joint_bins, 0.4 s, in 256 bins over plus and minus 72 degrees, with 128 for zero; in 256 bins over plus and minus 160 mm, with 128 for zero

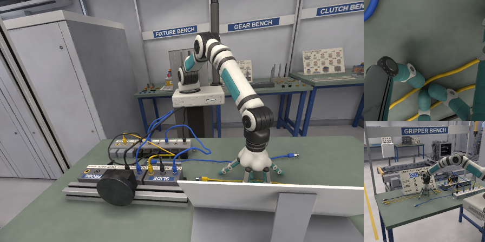R joints -22 57 71 0 52 23, 677 246 -1, 0 0 -100, 100 -3 0, 11, tips 0 -13 132, 110 -36 132, 8 11 132, -8 12 132, -110 -36 132. Torso joints 659. Base. Camera 1152 87 473, -90 -14 -41, -10 99 -11

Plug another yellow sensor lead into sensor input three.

128 128 128 128 128 128 0 128 134 128 128 128 128 125 123 128 131 124 128 128 128 128 128 128 128 128
